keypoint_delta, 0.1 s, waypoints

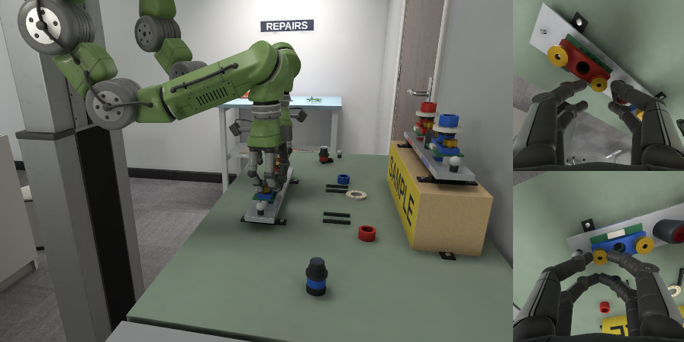R 26 281 717, 4 100 -3, 46 0 89, 17, tips 17 -14 147, 18 19 146, -18 5 143, -18 -5 142. L 33 280 883, -12 99 -5, 42 0 -91, 34, tips 18 25 146, 18 -25 146, -18 -24 146, -18 24 146. Base. Camera 366, -1 33 95, 100 2 0

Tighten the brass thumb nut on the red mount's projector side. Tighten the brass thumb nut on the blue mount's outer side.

R500500500508499515493499487t502524488i500465482m500478487r500524485 L500499500498501504502501496t500500500i500500500m500501500 B501500500
